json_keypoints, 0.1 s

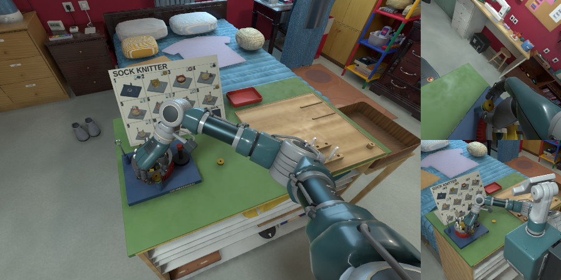R 519 5 101, 0 0 -100, -25 97 0, 27, tips 16 25 125, 24 66 125, 6 68 125, -10 41 56, -22 42 51. Base. Head -20 47. Camera 129 -31 648, 64 -23 -73, -34 -94 0
{"arm": {"points": [518.9, 5.6, 221.2, 525.2, -17.1, 101.3, 513.7, 28.1, 101.2], "thumb": [15.8, 25.4, 124.5], "index": [24.4, 66.3, 125.4], "middle": [5.8, 67.7, 125.3], "ring": [-9.9, 40.9, 56.3], "little": [-21.8, 41.6, 51.0]}, "base": [0.0, 0.0, 0.000], "head": [-0.349, 0.821]}

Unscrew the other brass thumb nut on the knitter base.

{"arm": {"points": [518.9, 5.2, 220.9, 513.8, -18.3, 100.7, 525.6, 29.9, 101.0], "thumb": [16.0, 23.7, 124.5], "index": [24.3, 69.1, 125.3], "middle": [5.8, 68.4, 125.2], "ring": [-9.9, 39.9, 61.3], "little": [-21.8, 40.6, 55.0]}, "base": [0.1, -0.1, 0.000]}
